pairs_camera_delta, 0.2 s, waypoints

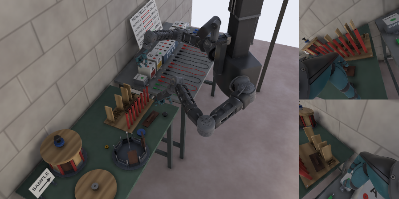R -48 -251 1994, 24 86 44, -96 14 25, 13, tips 15 27 125, 15 66 126, 6 43 74, -10 40 66. L 94 29 1863, 12 70 70, 99 -12 -5, 65, tips 15 9 124, 15 -98 125, 6 -43 75, -10 -40 66. Base. Camera 1434, -6 -70 -71

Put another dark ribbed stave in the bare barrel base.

R: position x=+0 y=+0 z=+0 thumb thumb_x=+0 thumb_y=+0 thumb_z=+0 index index_x=+0 index_y=+0 index_z=+0 middle middle_x=+0 middle_y=+0 middle_z=-1 ring ring_x=+0 ring_y=+0 ring_z=+0 | L: position x=-15 y=-3 z=-12 rotation rx=+0.5 ry=+3.8 rz=+4.8 grip=-16 thumb thumb_x=+0 thumb_y=-11 thumb_z=+1 index index_x=+0 index_y=+13 index_z=+0 middle middle_x=+0 middle_y=+0 middle_z=+0 ring ring_x=+0 ring_y=+0 ring_z=+0 | base forward=+0 left=+0 turn_left=+0.0
